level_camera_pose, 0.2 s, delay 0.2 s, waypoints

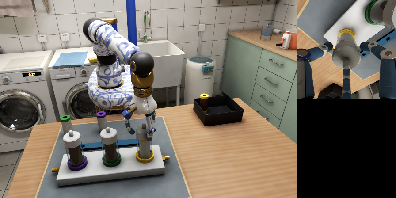R -26 479 656, -1 100 0, -44 0 90, 66, tips 0 -41 146, 36 20 146, -36 21 146. Base. Camera 1507, -1 47 88, 100 2 0
R494620414499600500456500590066t500500500i500500500m500500500 B500500500

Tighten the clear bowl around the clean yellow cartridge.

R493620414499600500455500589060t500505500i495498500m504497500
